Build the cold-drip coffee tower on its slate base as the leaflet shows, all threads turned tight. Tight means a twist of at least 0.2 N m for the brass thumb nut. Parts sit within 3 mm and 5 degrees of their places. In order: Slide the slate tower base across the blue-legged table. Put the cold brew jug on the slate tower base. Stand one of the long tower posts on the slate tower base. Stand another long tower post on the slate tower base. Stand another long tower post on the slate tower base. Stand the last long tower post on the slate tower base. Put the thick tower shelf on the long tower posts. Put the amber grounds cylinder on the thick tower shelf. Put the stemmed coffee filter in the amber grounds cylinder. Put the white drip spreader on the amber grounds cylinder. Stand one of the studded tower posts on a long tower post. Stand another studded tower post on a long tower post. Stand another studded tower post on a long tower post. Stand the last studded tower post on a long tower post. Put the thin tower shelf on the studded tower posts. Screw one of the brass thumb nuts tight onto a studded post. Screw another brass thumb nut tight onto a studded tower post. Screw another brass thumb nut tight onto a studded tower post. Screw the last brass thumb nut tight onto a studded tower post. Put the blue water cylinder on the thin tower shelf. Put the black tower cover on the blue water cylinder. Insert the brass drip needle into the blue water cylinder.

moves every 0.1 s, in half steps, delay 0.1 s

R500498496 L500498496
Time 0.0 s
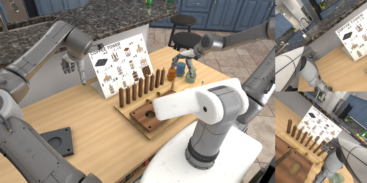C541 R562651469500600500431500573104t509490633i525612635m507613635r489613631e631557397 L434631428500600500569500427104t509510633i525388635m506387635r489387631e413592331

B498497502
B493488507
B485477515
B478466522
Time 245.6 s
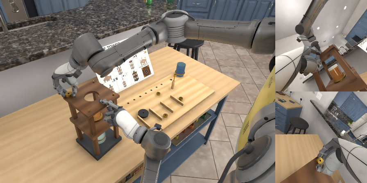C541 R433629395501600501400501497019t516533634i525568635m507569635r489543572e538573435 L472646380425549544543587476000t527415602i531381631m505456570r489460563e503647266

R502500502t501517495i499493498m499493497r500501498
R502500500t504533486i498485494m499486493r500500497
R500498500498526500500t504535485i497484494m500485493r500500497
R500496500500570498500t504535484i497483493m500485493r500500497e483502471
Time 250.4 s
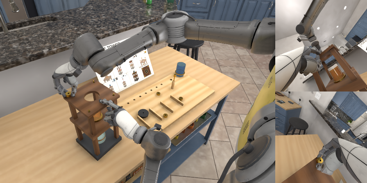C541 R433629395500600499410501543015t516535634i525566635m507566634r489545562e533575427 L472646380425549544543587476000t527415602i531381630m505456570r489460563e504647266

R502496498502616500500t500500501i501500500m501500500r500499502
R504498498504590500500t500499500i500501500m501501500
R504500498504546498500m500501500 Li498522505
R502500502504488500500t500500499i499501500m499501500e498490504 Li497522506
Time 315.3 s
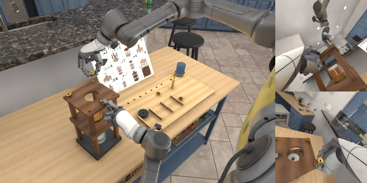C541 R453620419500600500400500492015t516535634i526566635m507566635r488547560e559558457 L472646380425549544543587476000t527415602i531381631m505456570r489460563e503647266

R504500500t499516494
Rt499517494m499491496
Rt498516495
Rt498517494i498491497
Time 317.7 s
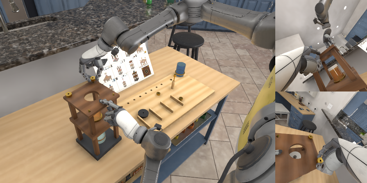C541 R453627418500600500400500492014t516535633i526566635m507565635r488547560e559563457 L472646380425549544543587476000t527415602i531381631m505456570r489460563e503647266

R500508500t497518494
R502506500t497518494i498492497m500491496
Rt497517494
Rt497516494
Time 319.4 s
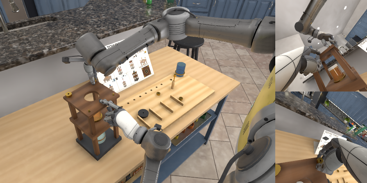C541 R453629417500600500488500599018t516533634i525568635m506567635r488547560e536572433 L472646380425549544543587476000t527415602i532381631m505456570r489460563e503647266

R504500502500432500500t500499500i500501500m500500499e536486553
R506498502500398500500t499495500i500505500m500505500 Li498519504
R506496502500386500500i500506499m500507500r500498505e569480582
R502496502498384500500i500504500m500506501r501497507
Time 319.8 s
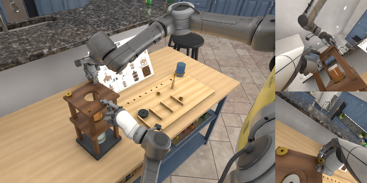C541 R453629418501600501425500566028t515529634i526573635m506573635r489546563e547569446 L472646380425549544543587476000t527415602i531381631m505456570r489460563e503647266

R500494504498384502500m500502500r501497507e570484566
R498496504498384502500t501504501i500497501m501497501r501499507 L500508498i499519505
R500496502496388500500i500495500m501496500e533456529
R500496502496410502500t501504500i500494500m500496500r500500503e514444510 Le502498500
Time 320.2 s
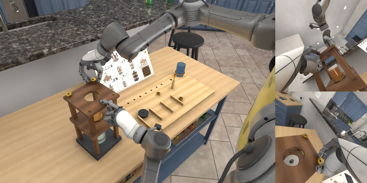C541 R453629418502600501400502499024t515531634i526571636m507572635r490544571e557563456 L472646380425549544543587476000t527415602i531381631m505456570r489460563e503647266

R500496502496454504500t501504500i500495500m500495500
R500500500498486502500t500505499i500498500m500498500
R500498500t502520494i499491497m500492497r500500498
R500498498498520500500t504534485i497484493m499486493r500500497e498522500
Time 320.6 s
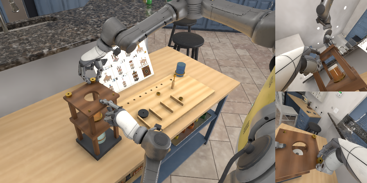C541 R453629418500600501402500478016t516535634i526568636m507567635r490544571e558558456 L472647380425549544543587476000t527415602i531381631m505456570r489460563e504647266

R500496498498562500500t503532486i497483493r500500497e494544496
R500496500500596500500t503528489i497484494m499488495r500500497 Li498520506e492498504
R500494498502612502500t502526490m500489496r500500497
R500494496502616502500t502524491i498485495m500491496r500500497 Li499521506
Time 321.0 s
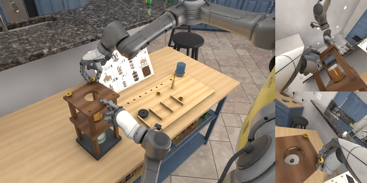C541 R453629418501600499407501536014t516536634i526567635m506565634r490544567e554566453 L472646380425549544543587476000t527415602i531381631m505456570r489460563e503647266

R502496494502616500500t501521493i498488497m500492497r500500497
R502496496502616500500t501513496i499493498m500495498r500500499e425514420 Li499520505
R502498496504616498500t500502500i499499500m500499500r500500501
R502500496504598498500t500500499i499501500m500500499r500500502
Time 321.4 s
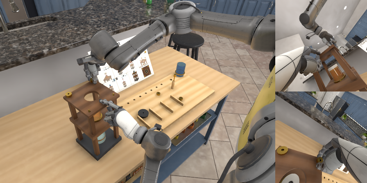C541 R453629418499600499465501594016t516535634i526567636m507566635r490544565e541570439 L472646380425549544542587476000t527415602i532381631m505456570r489460563e503647266

R500500496504556498500t500500499m500501500
R500500500502502498500t500500499i500501499e492496490
R502498500500442500500m500501500e531482545 Li497520505
R506498502500402500500t499497500i500504499m500504499
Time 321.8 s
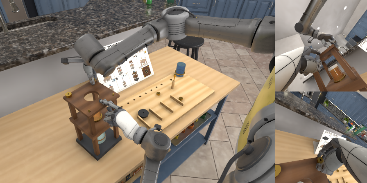C541 R453629417500600500470500595019t516534633i526569635m507568635r490544566e539570437 L472646380425549544542587476000t527415602i532381631m505456570r489460563e503647266

R506496504500388500500t499493500i500506500m500506500r500500502
R502496504500386500500i500504500m500506500r500500503e570484574 Li498520504
R500496502498384502500t499497501m500502501r500500504
R500496502498384502500t500503501i500498501m500498501r500500503e556480552
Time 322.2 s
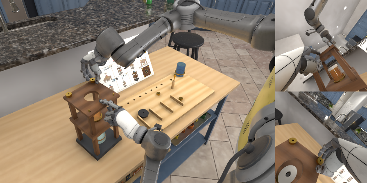C541 R453628418501600501410501543031t515527634i526574635m507575635r490544569e553566452 L472646380425549544542587476000t527415602i531382631m505456570r489460563e503647266

R500496502496388500500t501505501i500497501m500496501
R500496502496402502500t501506500i500496500m500495500e516444513 Le500500502
R500500502496444504500t501505500i500493500m500494500
R500498500498482504500t501507498i499495499m500497499
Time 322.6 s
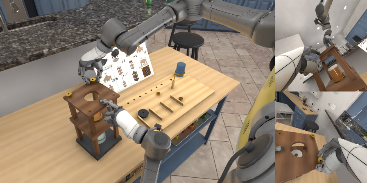C541 R453628418500600501402500479020t516533635i526569636m507569635r490544571e558558456 L472646380425549544543587476000t527415602i531381631m505456570r489460563e503646266

Rt502521493i498490497m500492496r500500498
R500498498500512500500t502520493r500500497 Li498520505
R500496500500552498500t502521492i498490496m500492496r500500497e494538496 Le500502500
R500496500500590500500t502526490i498486495m499490496r500500497
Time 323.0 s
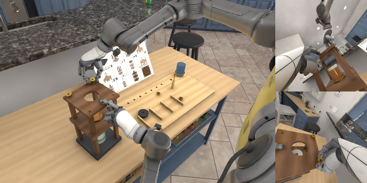C541 R453629418501600500400501493015t516536634i526568635m507566634r490544568e558561456 L472646380425549544543587476000t527415602i531381631m505456570r489460563e503647266

R500494498500610502500t502525490r500500497
R500494496502616502500t502528489i498484495m499488496r500500497e444522450 Li499521506
R500496494502616500500t502527489i497485495m500490496r500500497
R502496494502616500500t501518494i498490497m500493497e424512422
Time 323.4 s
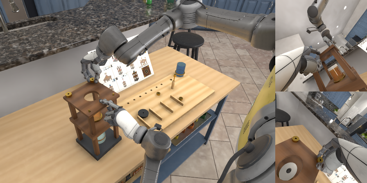C541 R453629418500600499427501568013t516537634i526567635m506565634r490544564e549568448 L472646380425549544543587476000t527415602i531381631m505456570r489460563e503647266

R502498496502616498500t500505498i499498499m500498499r500500501
R502498496504604498500t500499500i500501500m500501500r500500502
R502498496504564498500e454510436
R500500498502514498500i500501500m500501500 Li498521505
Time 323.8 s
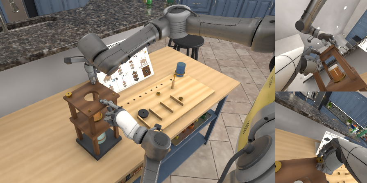C541 R453629417499600499486501599018t516534634i526569635m506567635r490544566e537571433 L472646380425549544542587476000t527415602i532381631m505456570r489460563e503647266

R502500502502454498500t500500499
R506498502500410500500t500497499i500503499m500503499e550484570
R506496504500388500500t499494500i500505500m500505500r500500502 Li497521505
R504496504498384500500t499493500i500504500m501507500r500500504e570480578
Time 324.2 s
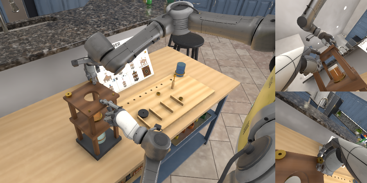C541 R453628418501600501438500579024t516531633i526572635m506571634r490544566e545568444 L472646380425549544542587476000t527415602i531381631m505456570r489460563e503647266

R500496502498384500500t499496501i499501501m501504501r500500504
R498496502498386502500t500501501i499499500m501499501r500500504
R500496502498392502500t501504501i500495500m500495501e545478537 Le500500500
R500498502496398502500t501505500i500495500e523456519 Li498521504e500500498
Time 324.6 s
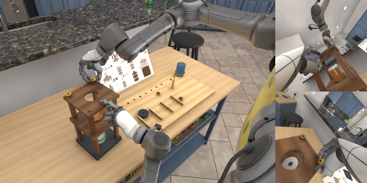C541 R453629418501600502400501509026t515529634i526572635m507572636r490544571e557563455 L472646380425549544542587476000t527415602i531381631m505456570r489460563e503647266

R500498502496432502500t501505500i500495500m500495500
R500498500496472502500t500503499i500499499m500498499
R502500498t501516495i499493498m500492497r500500498
Rt503530488i498486495m499486494r500500497
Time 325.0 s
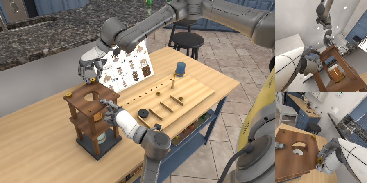C541 R453629418500600500402500478017t516534634i526568635m507567634r490544571e558559456 L472646380425549544542587476000t527415602i531382631m505456570r489460563e503647266

Rt505540480i497479492m499481491r500500497
Rt504538481m499483491r500500497 Li499521505
Rt504536483m499484492r500500497
Rt503532486i496483494m499485493r500500497
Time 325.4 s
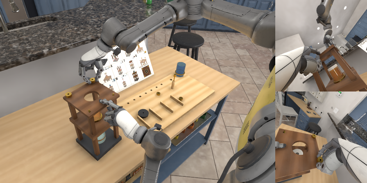C541 R453629418500600500402500478012t516537633i527566635m506565634r490544567e558559456 L472646380425549544543587476000t527415602i531382631m505456570r489460563e503647266

R502498498500502500500t502527489i496487496m500488495r500500497
R502498498502538500500t501521492i497490496m501491496r500501497e498532498 L500508500e500500504
R500498498502582500500t501516494i497492497m501493497r500501497
R498496498500608500500t500512496i498493498m500495498r500501497
